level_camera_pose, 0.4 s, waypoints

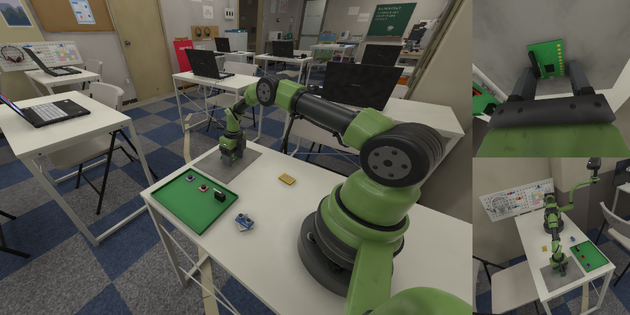R -13 407 567, -2 100 2, 61 0 79, 59. Camera 423, 0 58 81, 100 0 0
R497602392498600502561500579059

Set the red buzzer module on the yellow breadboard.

R494593388498600502561500579042
